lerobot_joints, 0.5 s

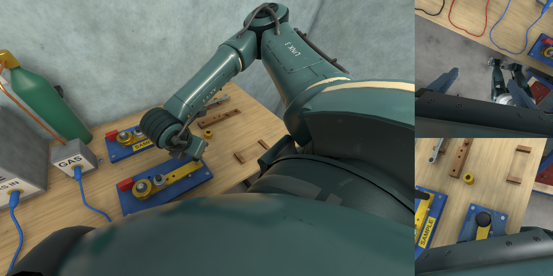R joints 99 38 -115 133 -105 99 -15, 332 -214 110, 16 -45 -88, -94 -34 1, 28. L joints 20 114 10 132 -53 96 -138, 259 327 326, 0 0 -100, 0 -100 0, 110. Torso joints 438. Base. Head -41 50. Camera 88 -50 511, 49 -42 -77, -66 -76 0
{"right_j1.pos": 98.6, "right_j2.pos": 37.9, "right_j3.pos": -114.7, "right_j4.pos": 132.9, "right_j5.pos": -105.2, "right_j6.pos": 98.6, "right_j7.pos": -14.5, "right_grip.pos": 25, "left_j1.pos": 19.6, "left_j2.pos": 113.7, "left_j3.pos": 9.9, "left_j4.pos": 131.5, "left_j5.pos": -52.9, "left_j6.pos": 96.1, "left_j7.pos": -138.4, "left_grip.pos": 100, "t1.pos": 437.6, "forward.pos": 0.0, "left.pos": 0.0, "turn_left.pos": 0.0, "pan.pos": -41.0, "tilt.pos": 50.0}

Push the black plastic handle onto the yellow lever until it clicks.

{"right_j1.pos": 97.9, "right_j2.pos": 37.7, "right_j3.pos": -114.7, "right_j4.pos": 132.7, "right_j5.pos": -105.3, "right_j6.pos": 98.2, "right_j7.pos": -14.0, "right_grip.pos": 1, "left_j1.pos": 19.6, "left_j2.pos": 113.7, "left_j3.pos": 9.9, "left_j4.pos": 131.5, "left_j5.pos": -52.9, "left_j6.pos": 96.1, "left_j7.pos": -138.4, "left_grip.pos": 100, "t1.pos": 437.6, "forward.pos": 0.1, "left.pos": 0.0, "turn_left.pos": 0.0, "pan.pos": -40.9, "tilt.pos": 50.0}
